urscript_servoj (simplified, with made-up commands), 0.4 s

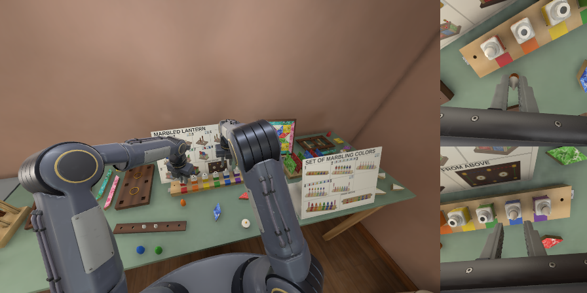R joints -36 49 -45 81 14 61 -1, 545 -158 152, 0 0 -100, -6 -100 0, 29. L joints -15 43 8 88 -28 60 4, 497 67 132, -2 0 -100, -56 -83 1, 13. Torso joints 574. Base. Camera 55 -17 734, 72 -16 -67, -21 -98 0
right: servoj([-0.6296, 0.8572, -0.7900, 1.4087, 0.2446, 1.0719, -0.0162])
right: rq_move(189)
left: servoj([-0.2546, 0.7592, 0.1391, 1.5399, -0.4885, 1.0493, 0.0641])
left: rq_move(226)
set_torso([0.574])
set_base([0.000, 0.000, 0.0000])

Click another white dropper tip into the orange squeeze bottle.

right: servoj([-0.6300, 0.8564, -0.7900, 1.4099, 0.2446, 1.0717, -0.0164])
left: servoj([-0.2997, 0.9303, 0.1640, 1.2710, -0.4971, 1.1576, -0.0306])
left: rq_move(255)
set_base([0.000, 0.000, 0.0001])
